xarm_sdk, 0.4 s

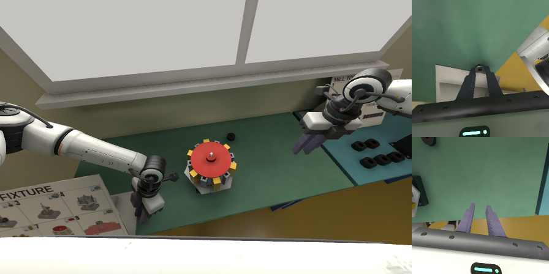R 423 -345 177, 0 0 -100, 0 -100 0, 31. L 222 245 19, -34 37 -87, -74 -67 0, 27. Base. Head 1 52. Camera 145 1 604, 62 1 -79, 2 -100 0
right.set_servo_cartesian([422.7, -345.2, 177.3, 179.9, 0.1, 0.1])
right.set_gripper_position(203)
left.set_servo_cartesian([222.3, 244.7, 18.8, 179.7, 30.1, -47.7])
left.set_gripper_position(177)
base.move(0.0, 0.0, 0.0)
head.move(0.9, 51.9)

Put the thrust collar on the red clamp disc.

left.set_servo_cartesian([233.6, 228.6, 48.7, 180.2, 29.6, -45.0])
left.set_gripper_position(0)
